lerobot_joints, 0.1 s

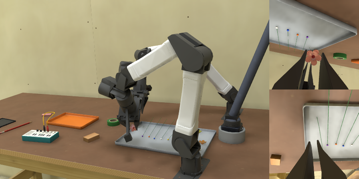R joints 43 42 56 72 73 -63, 394 32 79, -8 33 -94, -95 -30 -2, 12. L joints 1 -9 129 43 48 -64, 328 210 73, 21 -67 -71, 95 31 -2, 27. Camera -225 1087 483, 51 -83 -24, -86 -51 -5
{"right_j1.pos": 43.3, "right_j2.pos": 41.9, "right_j3.pos": 56.2, "right_j4.pos": 72.1, "right_j5.pos": 72.9, "right_j6.pos": -63.1, "right_grip.pos": 16, "left_j1.pos": 1.2, "left_j2.pos": -9.1, "left_j3.pos": 128.8, "left_j4.pos": 43.0, "left_j5.pos": 48.2, "left_j6.pos": -63.7, "left_grip.pos": 36}

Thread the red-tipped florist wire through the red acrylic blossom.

{"right_j1.pos": 43.3, "right_j2.pos": 41.9, "right_j3.pos": 52.9, "right_j4.pos": 75.9, "right_j5.pos": 72.9, "right_j6.pos": -63.1, "right_grip.pos": 16, "left_j1.pos": 1.0, "left_j2.pos": -7.6, "left_j3.pos": 131.9, "left_j4.pos": 40.1, "left_j5.pos": 48.0, "left_j6.pos": -64.2, "left_grip.pos": 35}
